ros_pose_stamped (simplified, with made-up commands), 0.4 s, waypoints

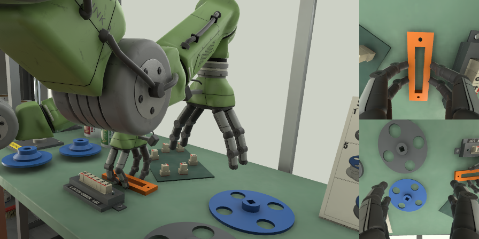R 367 -127 153, 0 0 -100, 0 100 0, 126, tips 18 -74 147, 18 74 147, -18 74 147, -18 -74 147. L 368 112 14, 0 0 -100, -100 -9 0, 39, tips 18 28 145, 18 -27 145, -18 -27 145, -18 28 145. Base. Camera -105 -446 335, 75 63 -21, 65 -76 5
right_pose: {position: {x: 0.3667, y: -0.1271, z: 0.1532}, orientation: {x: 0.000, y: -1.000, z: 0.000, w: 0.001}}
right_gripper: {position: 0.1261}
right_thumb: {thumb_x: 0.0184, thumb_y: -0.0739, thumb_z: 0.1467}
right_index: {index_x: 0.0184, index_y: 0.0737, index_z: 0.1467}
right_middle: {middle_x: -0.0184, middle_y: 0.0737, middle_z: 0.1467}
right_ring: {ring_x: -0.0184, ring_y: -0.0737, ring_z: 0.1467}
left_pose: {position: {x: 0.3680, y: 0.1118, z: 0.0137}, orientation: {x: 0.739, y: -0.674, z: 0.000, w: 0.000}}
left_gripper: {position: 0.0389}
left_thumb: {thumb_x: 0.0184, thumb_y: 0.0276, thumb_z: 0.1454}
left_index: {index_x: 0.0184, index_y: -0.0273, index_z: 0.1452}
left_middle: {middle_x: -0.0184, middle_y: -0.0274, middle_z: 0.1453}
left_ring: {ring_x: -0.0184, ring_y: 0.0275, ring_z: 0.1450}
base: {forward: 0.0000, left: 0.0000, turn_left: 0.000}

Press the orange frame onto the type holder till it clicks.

right_pose: {position: {x: 0.3667, y: -0.1272, z: 0.1532}, orientation: {x: 0.000, y: -1.000, z: 0.000, w: 0.001}}
left_pose: {position: {x: 0.3679, y: 0.1115, z: 0.0217}, orientation: {x: 0.739, y: -0.674, z: 0.000, w: 0.000}}
left_gripper: {position: 0.0239}
left_thumb: {thumb_x: 0.0184, thumb_y: -0.0042, thumb_z: 0.1317}
left_index: {index_x: 0.0184, index_y: 0.0170, index_z: 0.1227}
left_middle: {middle_x: -0.0184, middle_y: 0.0169, middle_z: 0.1228}
left_ring: {ring_x: -0.0184, ring_y: -0.0163, ring_z: 0.1230}
base: {forward: 0.0000, left: 0.0001, turn_left: 0.000}
